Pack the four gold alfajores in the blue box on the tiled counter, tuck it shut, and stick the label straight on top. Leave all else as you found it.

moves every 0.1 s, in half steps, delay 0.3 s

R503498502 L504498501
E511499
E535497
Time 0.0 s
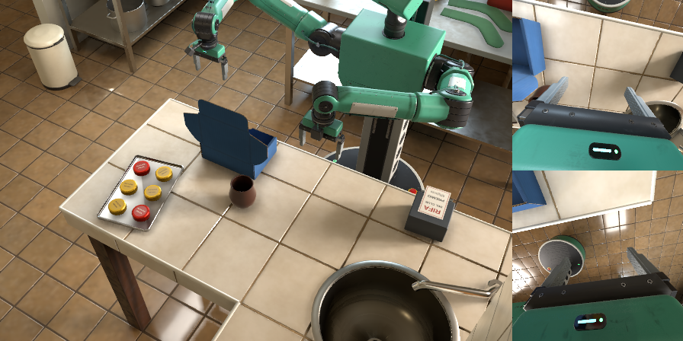C549 R452816641500600500414500551110e482773729 L544804527501600500586499449110e636763529

L502498501 E564495
E582493
E579493
E555495
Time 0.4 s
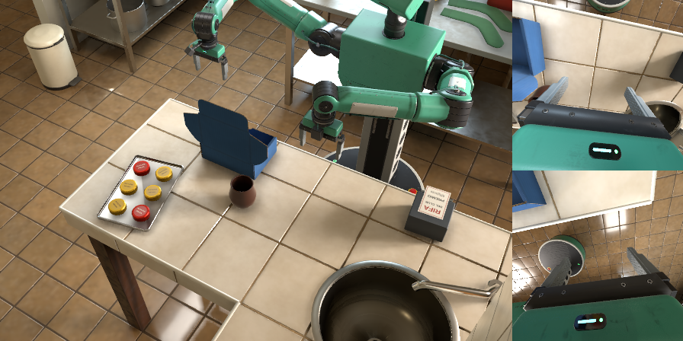C549 R452816641500600500414500551110e482773729 L544804527501600500586499449110e636763529

hold
hold
hold
hold
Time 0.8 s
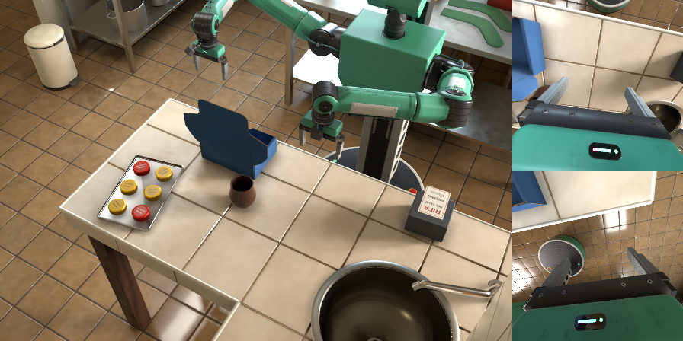C549 R452816641500600500414500551110e482773729 L544804527501600500586499449110e635763529

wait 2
R478500468496498502494e492472468 L494498501508484502490
R451502435493498504500e484452436 L481496503516468505500
R440504419493498504492e481448419 L476496502519462506490
R433506409491496505500 L472496504520458507500
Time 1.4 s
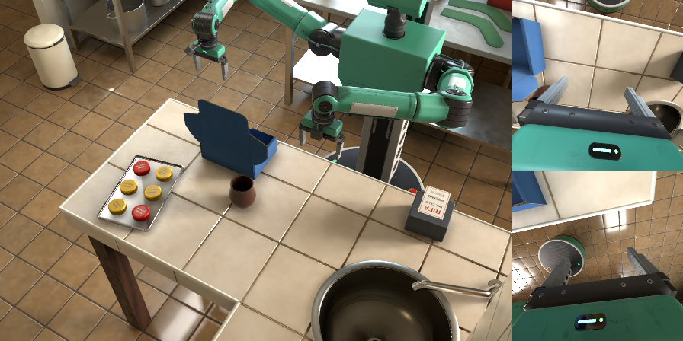C549 R450816638500600498413501550105e482770727 L543803528500600503589501454100e635763529

R424504402489496508494 L471492505523454508490
R422504399489496508500 L471492505524452507500
R422504397488496507494 L468494504524452507490
R422504397488496507500 L467492502524452507500
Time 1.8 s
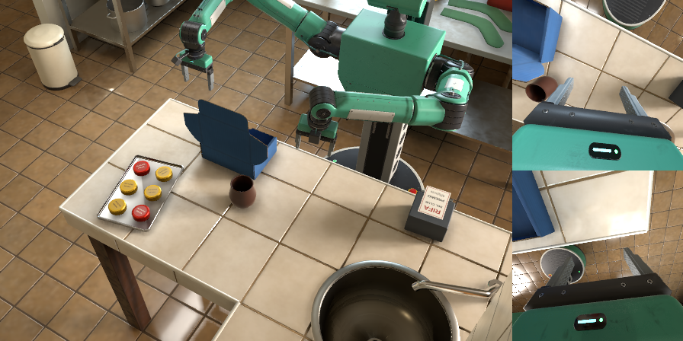C549 R437818621498600494412501548091e478760707 L537803528494599516598509481081e632766529

R422502397489496508493 L467492502524452507490
R423502396489496508500 L467492502524452507500
R424502398489498508494 L469492501523452508490e498508496
R427502403489498508500 L470492500523454508500e503506496
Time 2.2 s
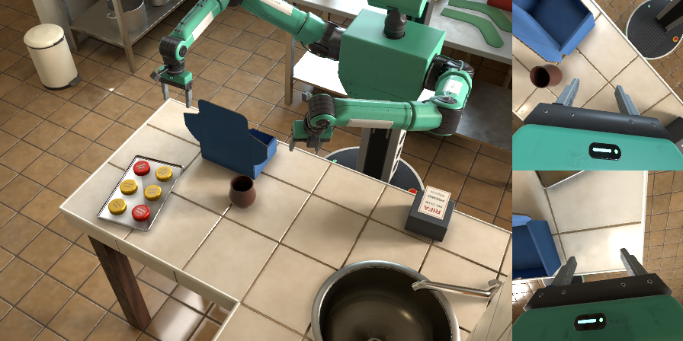C549 R417820595493599485411501545078e473759681 L528802528479593530596514525060e630769529

R436500416490496507500 L470490500522456506490
R464500451 L468490499522454506500
R492498486496500502500 L466490500523452508490
L470490503524452510500
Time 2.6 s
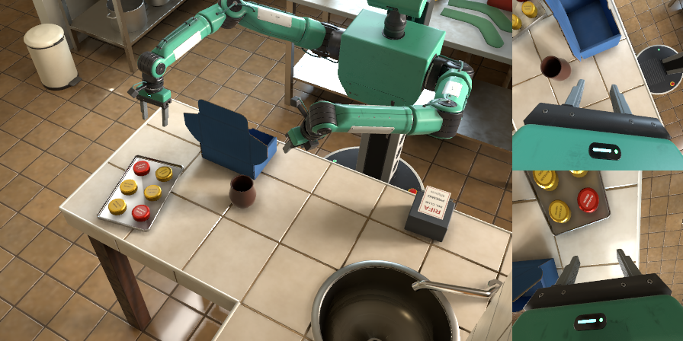C549 R403821575490597479410500543072e472768653 L521801528464587535582511556041e631771528

L473490501523456508500
L485494497514474504500
hold
hold
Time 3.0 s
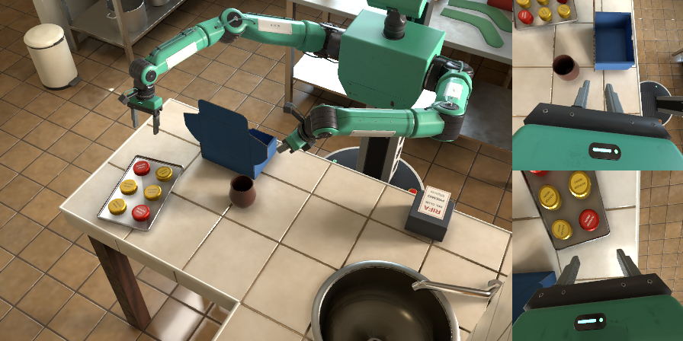C549 R400821572490597477409500542072e472769651 L513799528447578533556503583030e633772526

hold
R504496503
hold
L505498502
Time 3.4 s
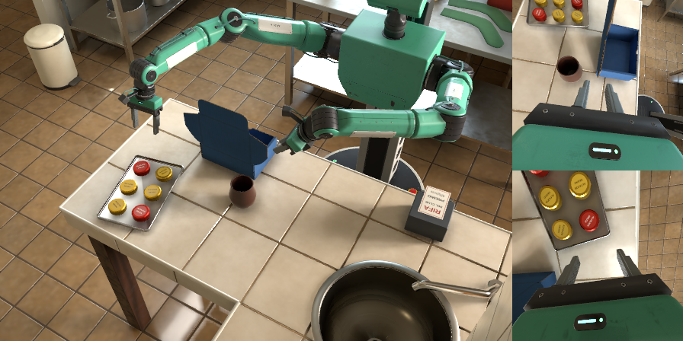C549 R399821571489597477409500542072e473769651 L512799528444577532550500587030e633772526

L506498503
hold
L505496502
hold
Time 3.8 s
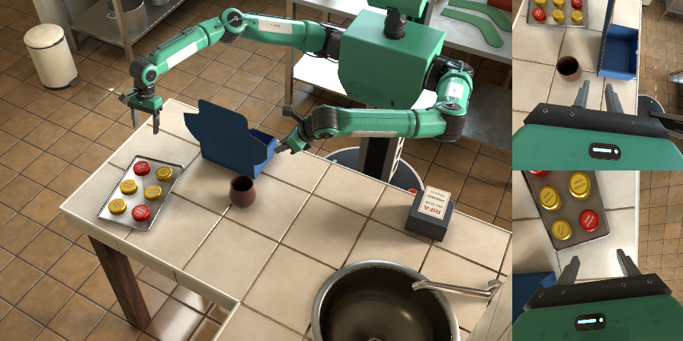C549 R399821571489597477409500542072e472769651 L512799528444577532550500587030e634772526

hold
hold
R506496503
L505498502 B501498501
R507496505 L506498503 B501497502
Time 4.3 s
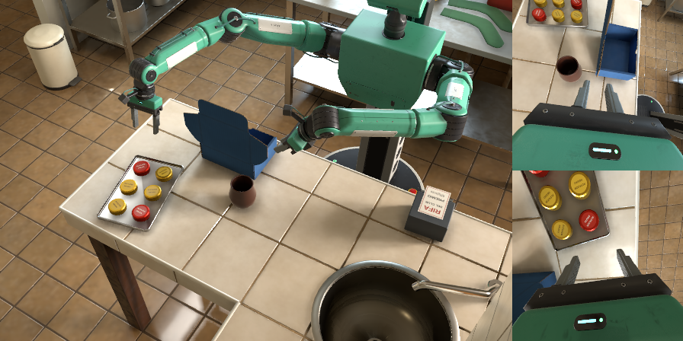C549 R399821571489597477409500542072e472769651 L512798528444577532550500587030e634771526

R507498505 L505500502 B501497502
R509498509500502500500 L508498502500502500500 B501496502
R512496510 L511496503 B502495502
R512498510 L509498504 B502494503
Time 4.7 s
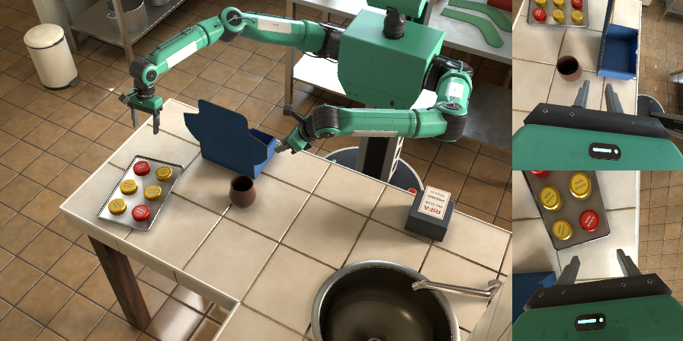C549 R399821571489597477409500542072e471768652 L512799528444577532550500587030e634771526

R512498510 L510500502 B502493504
R514498509501502502500 L513498502500502500500 B503493504
R517496511 L512496505 B503492504
R517496511500502500500 L512498505500502500500 B503491505
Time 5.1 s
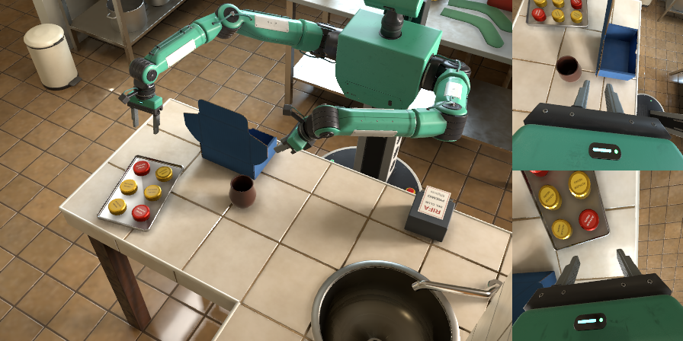C549 R399821572489597477409500542072e469767655 L512799528444577532550500587030e634771526

R516498514 L513498507500502500500 B503490505
R516498514500502500500 L514498506500502500500 B504490505
R519496515 L516498505500502500500 B504489506
R521496514500502500500e503488514 L517498503500504500500 B504489506
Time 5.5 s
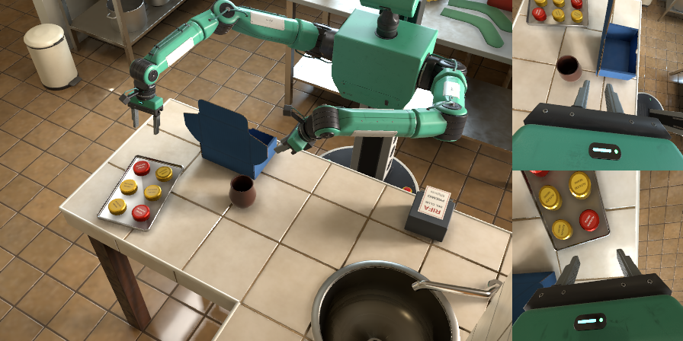C549 R400821572489597477409500542072e464764658 L512798528444577532550500587030e633771527

R521498516500504500500 L516498505 B504488507
R521496516 L517498507 B504487507
R521498516500502500500 L517498507500502500500 B505487507
R522498518500504500500 L517498508500504500500 B505487507
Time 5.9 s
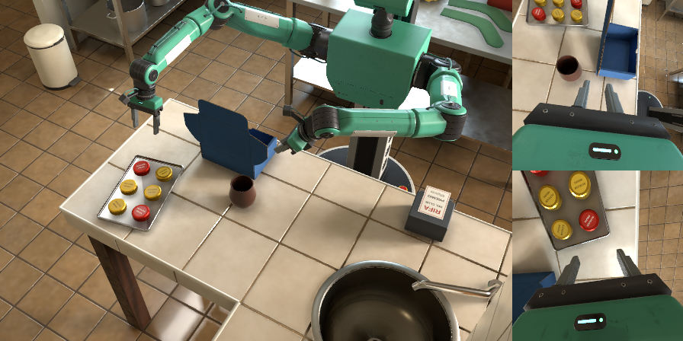C549 R400821571489597477409500542072e460761662 L513799528445577532550500587030e633771527

R524496518 L518498505500504500500 B505486507
R524496518500502500500 L520498506501504502500 B505485508
R522498521499504498500 L519498507 B505485508
R524498520 L518500507500502500500 B505485508
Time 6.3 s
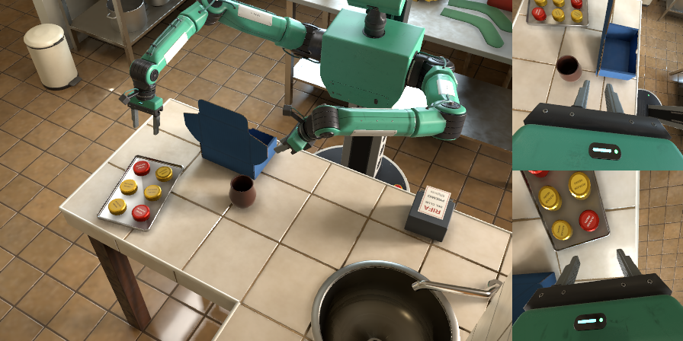C549 R400821571488597477409499542072e453759665 L512799528445577532550500587030e633772528

R526498519500502500500 L518498507500504500500 B506485508
R526496519500504500500 L520498507500504500500 B506484509
R526498520500504500500 L520500507500504500500 B505484509
R526498522 L520498507500504500500 B505484508
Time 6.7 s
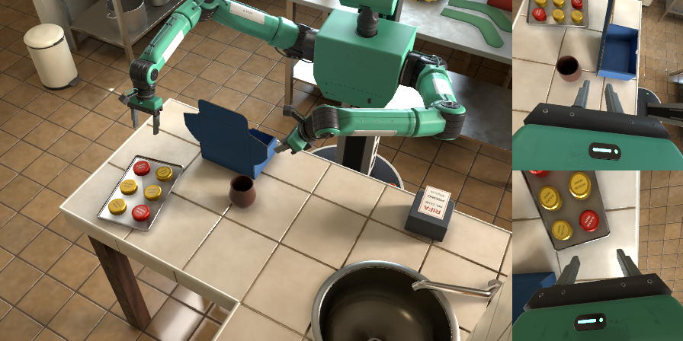C549 R400821571489597476409500542072e446758669 L512798528444576532550500587030e633772529

R526496522500502500500 L521496509e511496500 B506484508
R525496520500504500500 L521498509500504500500 B506484509
R524498518500504500500 L521498505500504500500 B506484509
R525498520500504500500 L522498507500504500500 B506484508
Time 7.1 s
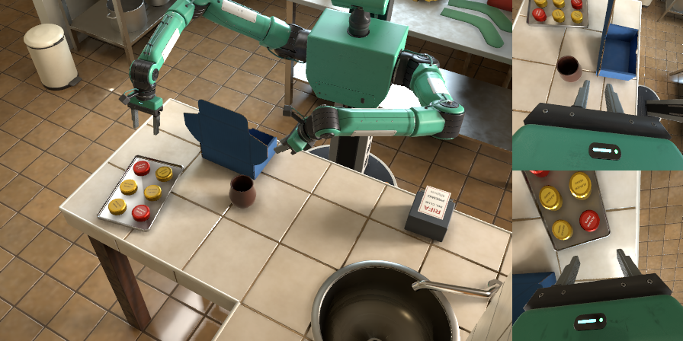C549 R399821571489597476409500542072e439757672 L512798528444576532550500587030e633772530

R525496521 L521498509 B505485508
R525498521500502500500 L518498508500504500500 B505485508
R526496520500504500500 L520498508 B506485508
R524496519e506490511 L519500506500502500500 B506485509
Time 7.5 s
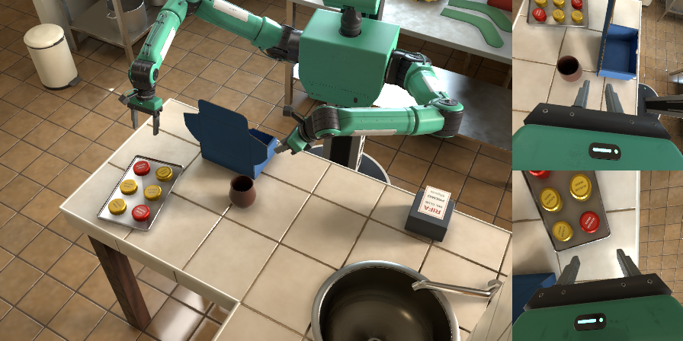C549 R399821571489596476409500542072e432756674 L512799528444576532550500587030e633772532

R524500519502504499500e506490511 L518500504500504500500 B505485508
R525498519 L519498506 B505485508
R521496520500502500500 L518496509500502500500 B505486508
R521496518500502500500 L518496509500504500500 B505486507
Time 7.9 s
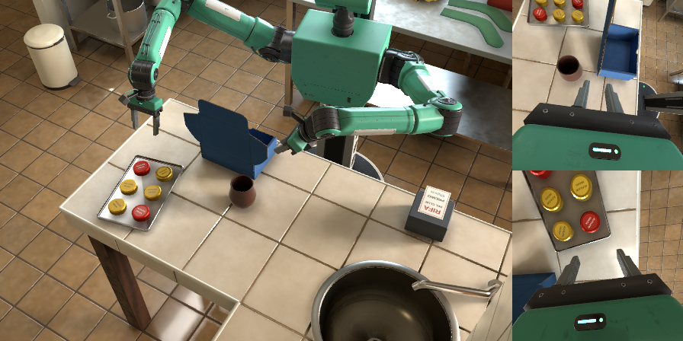C549 R400821571489597477409500542072e425754675 L512799527444576532550500587030e632773533

R522498516500504500500 L517498507 B504486507
R520498517 L516500505500502500500 B504487507
R520498517500502500500 L517498507500502500500 B505488507
R519496515500502500500 L516498506500504500500 B505489506
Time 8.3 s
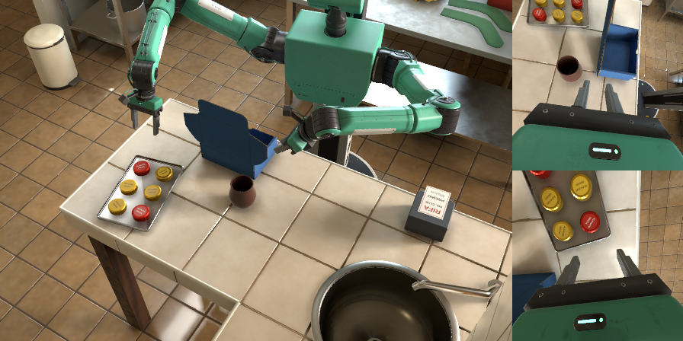C549 R399821571489597476409500542072e419754676 L512799528444576532550500587030e631773535

R519498513500502500500 L516498504 B504489506
R519498515500502500500 L514498506500502500500 B503489506
R517496516500502500500 L512498507 B503490505
R516496514500502500500 L512498507500502500500 B503491505
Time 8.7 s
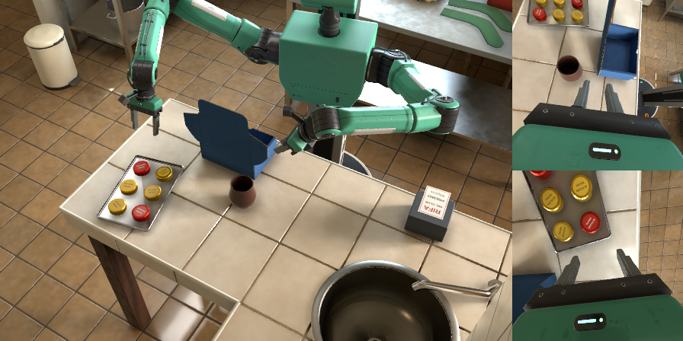C549 R399821571489597476409500542072e413754676 L512799527444577532550500587030e631774536

R515496510500502500500 L513498503 B503491505
R513498509 L511500503500502500500 B503492504
R511500510500502500500 L508500506 B503493503
R511498510 L509498504 B502494503
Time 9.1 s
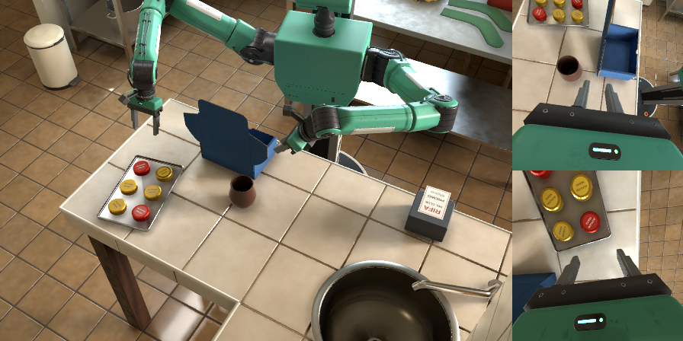C549 R400821571489597476409500542072e409754677 L513798528444577532549500587030e630774537

R510496508 L509496504500502500500 B502495503
R510496508 L509498504 B501496503
R508498506500502500500 L507500502 B501496502
R505498505 L507498502
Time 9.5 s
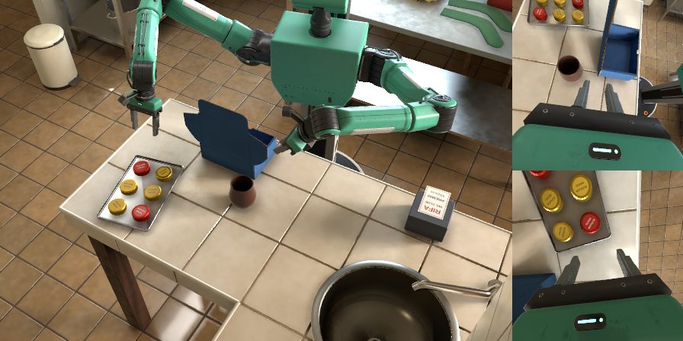C549 R399821571489597476409500542072e406754677 L512798528444577532550500587030e630774538

R503496503 B501498501
R505496503 L505498503
hold
hold
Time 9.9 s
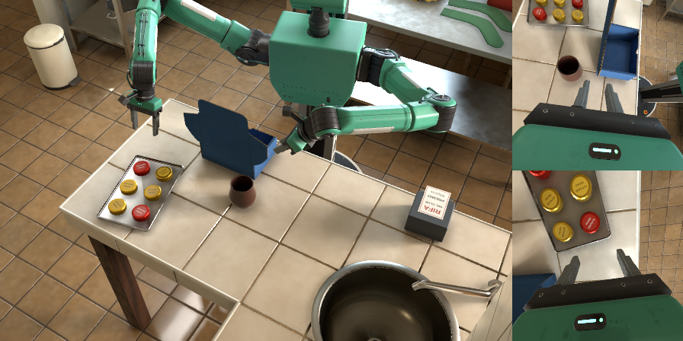C549 R399821571489597476409500542072e405754677 L512798528444577532550500587030e629774538

hold
R508512457500502500500
R514528410500506500500
R518536392502506500500
R518534392500506500500
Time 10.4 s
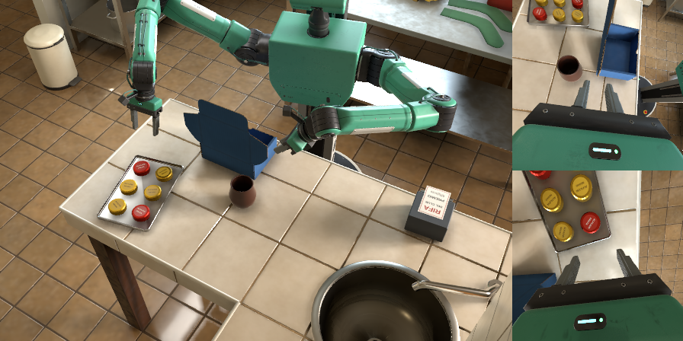C549 R399821570489597476409500542072e405753672 L512798528444577532549500587030e629774538

R517532397500506500500
R519532396500506500500e514530383
R519532396498506500500e506552391
R515532403498506500500e515546397
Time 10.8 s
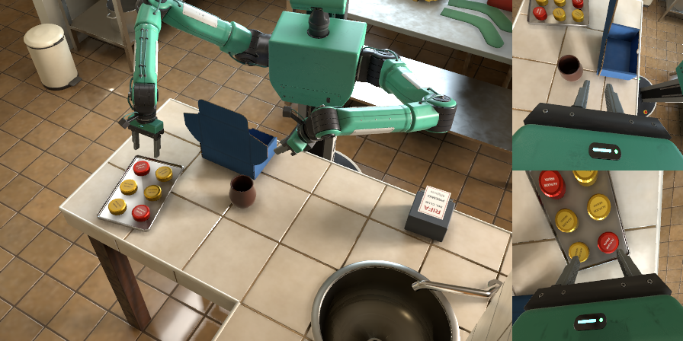C549 R403830546489597478412500547072e410749645 L512799527444577532549500587030e629774538

R510518442
R506502482
R502496501
R501496504
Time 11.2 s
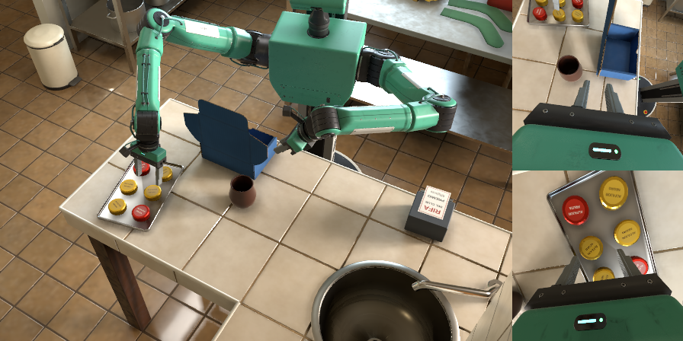C549 R406837524488597480414500550072e412757626 L512799527444577532549500587030e629774538

hold
hold
R504522501
R507542502
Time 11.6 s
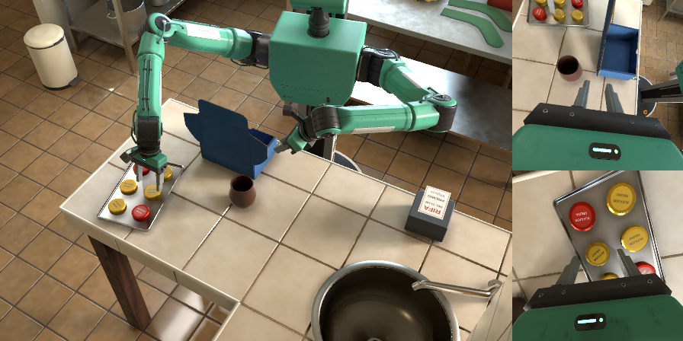C549 R406837523488597479414500550072e412757626 L512798528444577532549500587030e629774539

R506544500
R504536501500500500495
R502522501
R500510502500500500482
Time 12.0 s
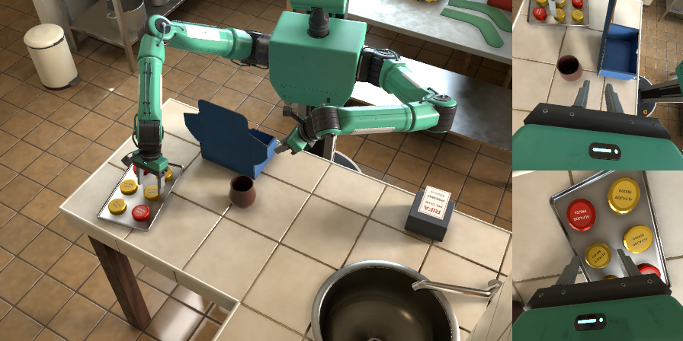C549 R407844523488597479414500550072e412760624 L512798528444577532549500587030e629774538

hold
hold
hold
R502494501500500500492
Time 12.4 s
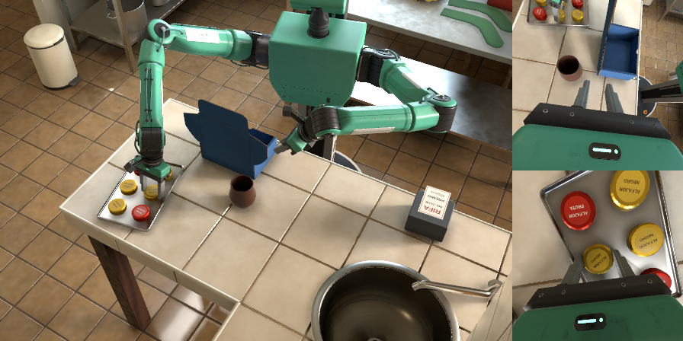C549 R407848523488597479414500550056e412761623 L512798528444577532549500587030e629774538

R503462503
R501426512500500500504
R499416544
R495428578
R491442603
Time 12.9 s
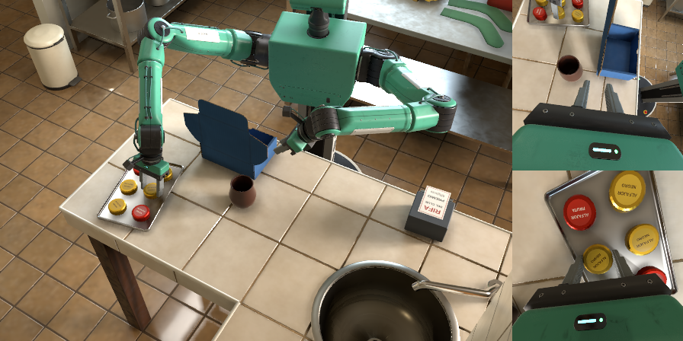C549 R407838525488597479414500550055e412758626 L512799527444577532550500587030e629774538

R488454616
R489460620
R489460620
R491458620
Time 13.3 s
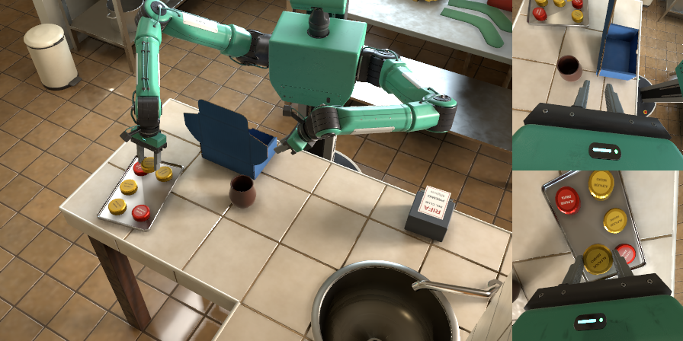C549 R405827545488597478414500550055e406754649 L512798528444577532550500587030e629774538

R493458621
R500460622
R513462618e479588596
R545468604e481590571
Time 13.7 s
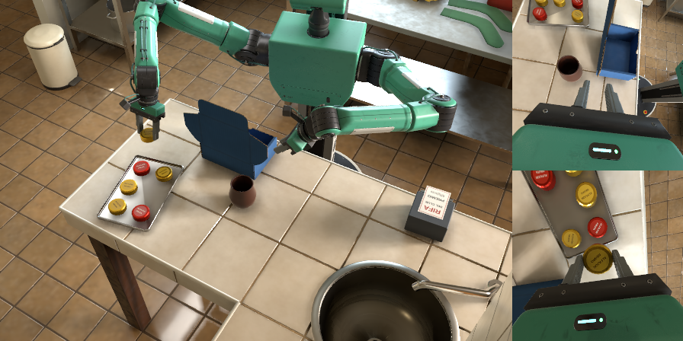C549 R402818571488597478414500550055e400761677 L512798528444577532550500587030e629774538

R574478582
R601490542
R619504505502500500500e516436482
R624514477e526402454
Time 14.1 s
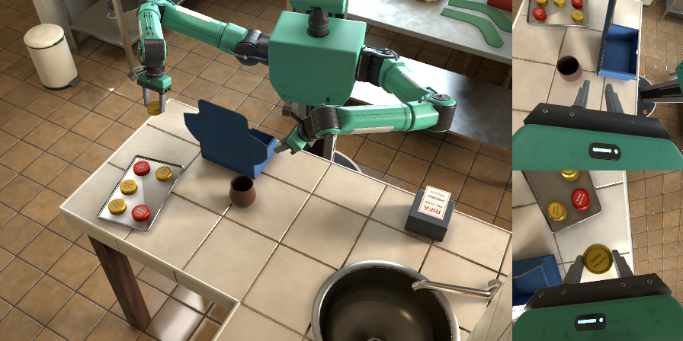C549 R410811593487597478414500550055e396780694 L512798528444577532550500587030e629774538

R620520460e535386433
R613522449
R611524441
R610526437
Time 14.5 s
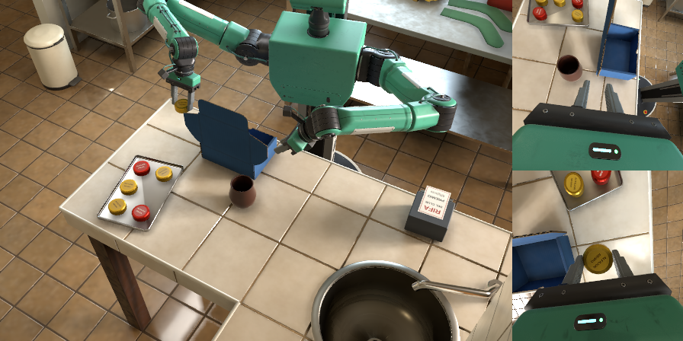C549 R439815588487597480414499551055e402760685 L512798528444577532550500587030e629775538

R609528433e552438369
R608528431498500499500e530484358
R607530432e516520352
R605530432e518540349
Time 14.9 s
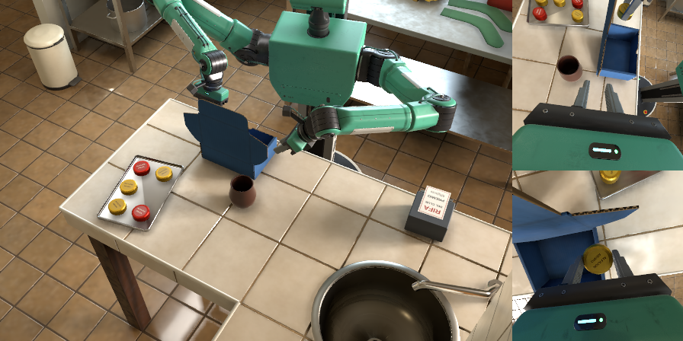C549 R460820576487597480414499551055e415740660 L512798528444577532550500587030e629774538

R598526438e521548361
R563516463e513536412
R524506488
R504500501
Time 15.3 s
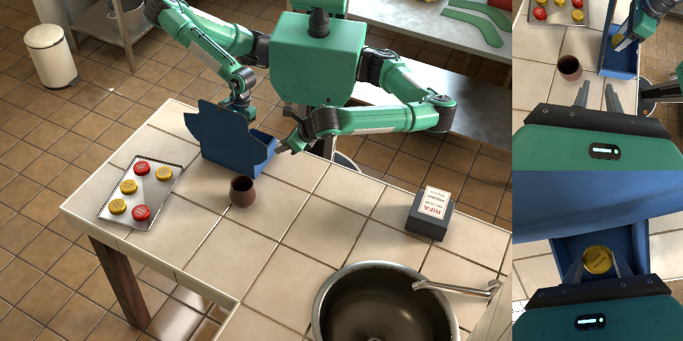C549 R484827560487597480414499551055e419746629 L512799527444577532550500587030e629774538

hold
hold
hold
R499528496
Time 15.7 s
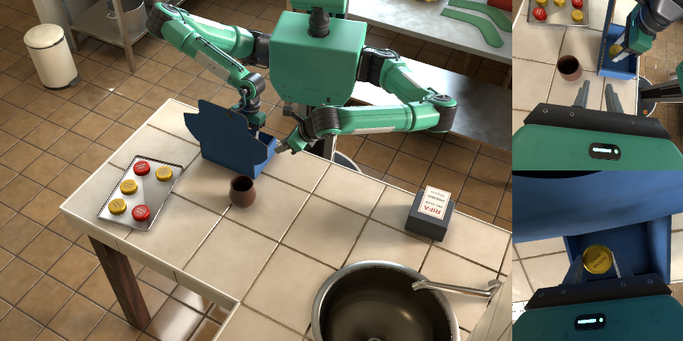C549 R485827560488597479414500550055e420747625 L512798528444577532549500587030e629774538

R496558493
R493572489500498500500e498532466
R493572487e498536466
R494558491e499530471
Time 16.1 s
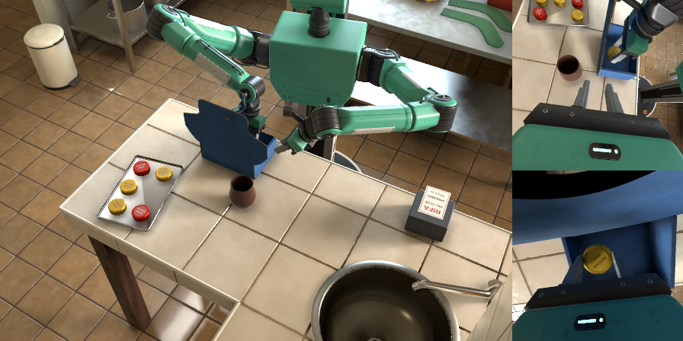C549 R484834558488597479414500550055e420749622 L513798528444577532549500587030e629774538

R497536495
R498518500
R500506502498500500511
R500500500
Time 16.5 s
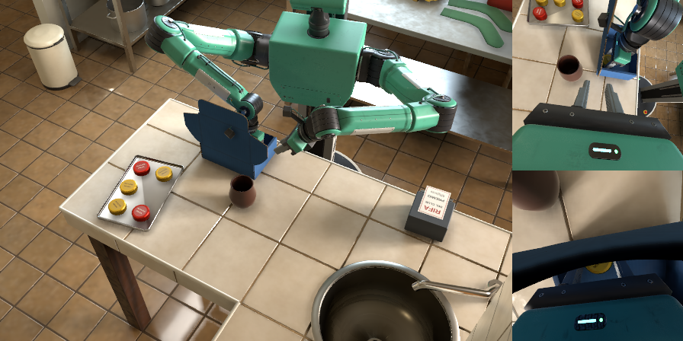C549 R483848556488597479413500550055e420755617 L512798528444577532550500587030e629774538

R500500500
hold
hold
hold
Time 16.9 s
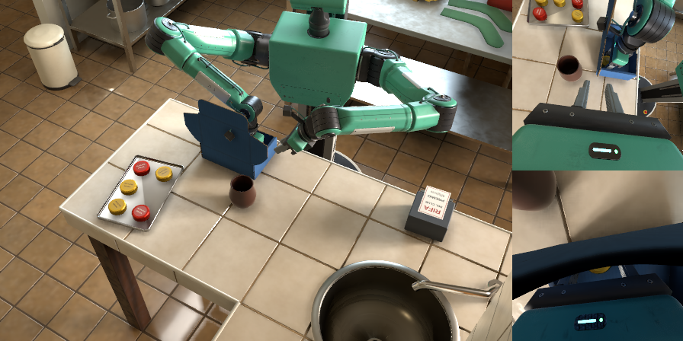C549 R483848556488597479413500550066e420755616 L512798528444577532549500587030e629774538

hold
hold
R501496504
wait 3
R507446513
R509398527e497464544
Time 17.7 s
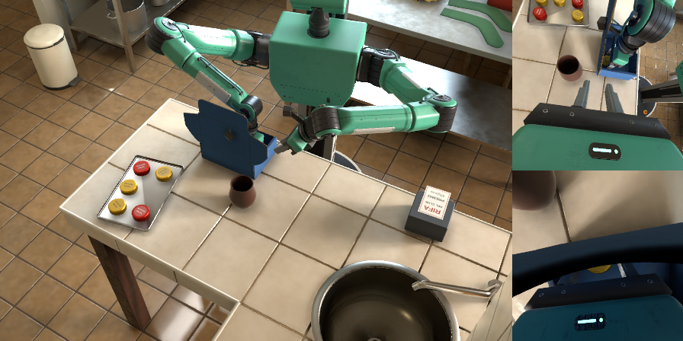C549 R483848556488597479413500550066e420755616 L512798528444577532549500587030e629774538

R486400541e477476566
R451430550e457498581
R416456552e440522598
R397474557502500500503e432544608
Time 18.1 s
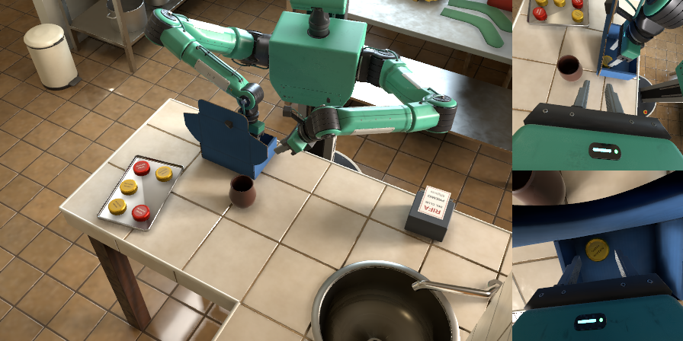C549 R482832561488597478413500550066e417750626 L513798528444577532550500587030e629774538

R391482560e435562611
R393482560e442572612
R393482560e453578609
R393482558e462584604
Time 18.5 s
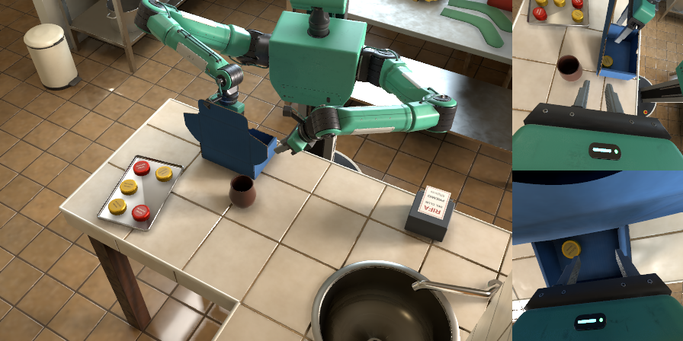C549 R458824574489597478413501550069e403759651 L512799528444577532549500587030e629774538

R389484551e472590592
R385488541e482590575
R381494520502502501500e490570550
R381502495502502501503e495544528
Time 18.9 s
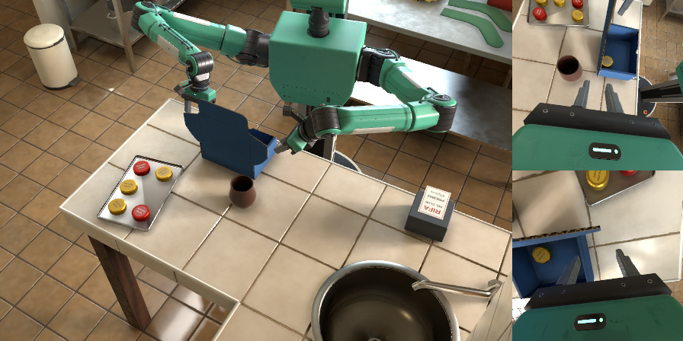C549 R434820586489597478413501549069e394778675 L512798528444577532549500587030e629774538

R390510464e497512497
R400516441
R415522418
R429526405
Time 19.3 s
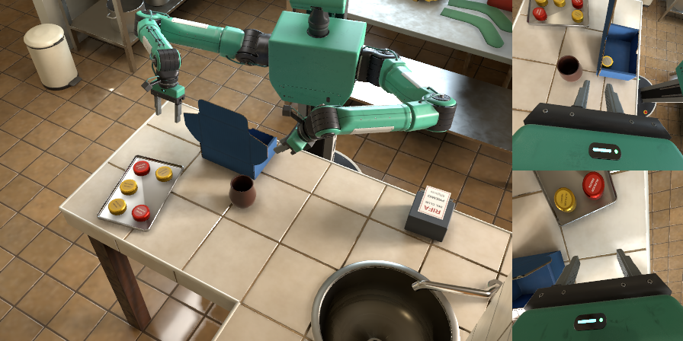C549 R411821583489597478413501550072e392790683 L512798528444577532549500587030e629775538

R443528397
R452530392e513454398
R461530388e517468386
R467532387499500502500e523478379
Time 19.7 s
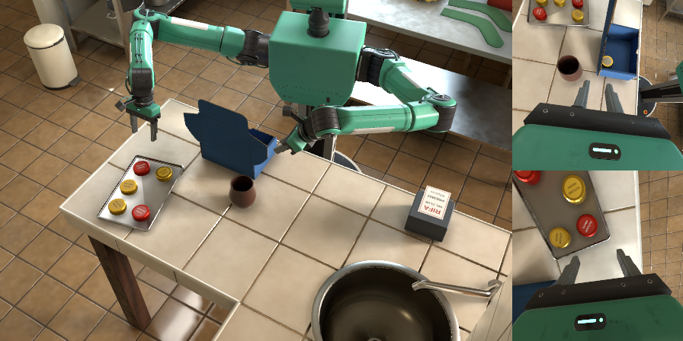C549 R395827563489597479413501550072e393778668 L512798528444577532549500587030e629774538

R473534385e536474373
R479530392e541482378
R489516433
R497504478
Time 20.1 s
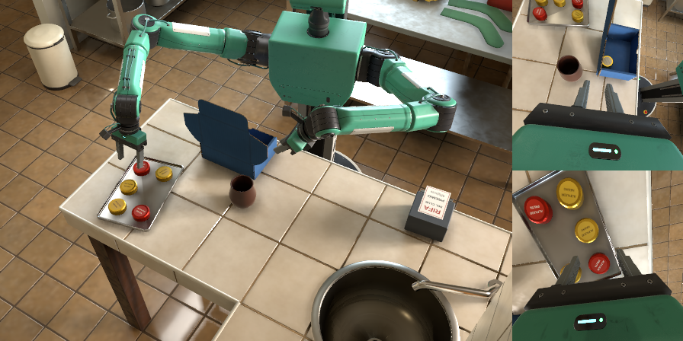C549 R387835538489597480413501550072e399772643 L512799528444577532549500587030e629774538

hold
hold
R505522503
R507546504e501506489
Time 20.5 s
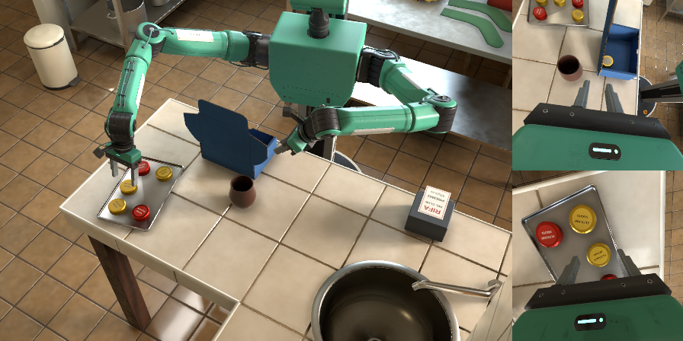C549 R385837529488597479413501550072e402771634 L512798528444577532550500587030e629774539

R505546505e505498486
R503532503500500502495
R503518503
R502510501500500500482
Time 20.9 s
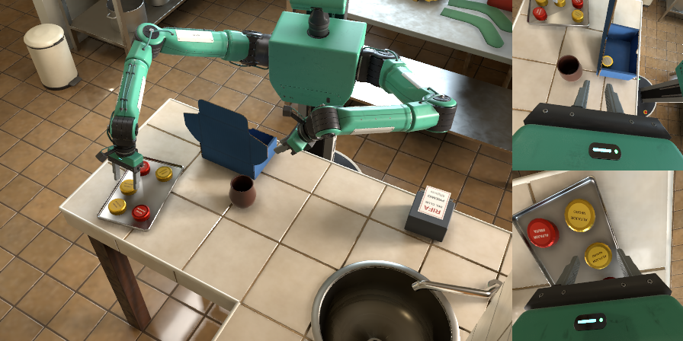C549 R386845530488597479413500550072e402771633 L512798527444577532549500587030e629774538

hold
hold
hold
R502494501
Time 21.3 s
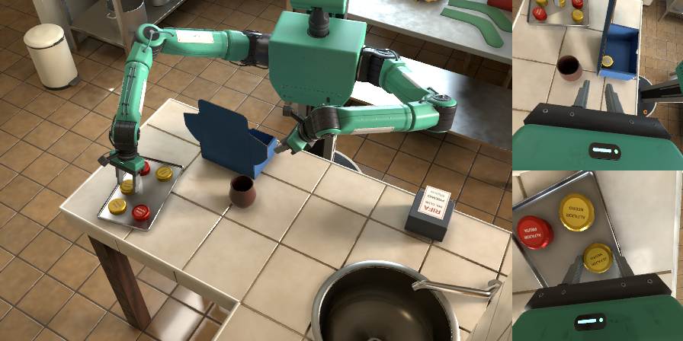C549 R386848530488597479414500550055e402772633 L512798528444577532549500587030e629774538

R503464503500500500492
R507428511
R520420540
R535434574
R543452596
